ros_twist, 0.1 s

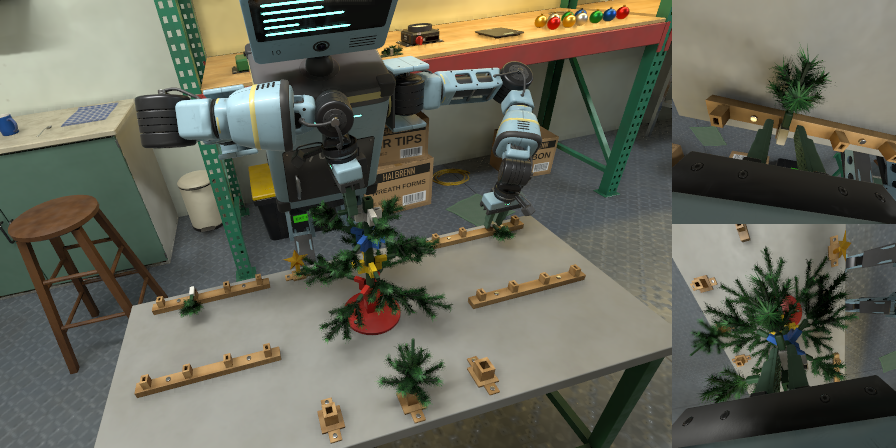R 432 -25 336, -1 10 -100, -100 0 1, 11. L 245 469 55, -26 0 -97, 1 -100 0, 30. Base. Camera 1113 -186 769, -82 15 -56, 24 97 -9

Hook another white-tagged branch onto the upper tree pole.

right_twist: {linear: {x: 0.000, y: 0.000, z: 0.000}, angular: {x: 0.00, y: 0.00, z: 0.00}}
right_gripper: {position: 0.030}
left_twist: {linear: {x: 0.000, y: 0.000, z: 0.000}, angular: {x: 0.00, y: 0.00, z: 0.00}}
left_gripper: {position: 0.000}
cmd_vel: {linear: {x: 0.000, y: 0.000}, angular: {z: 0.00}}
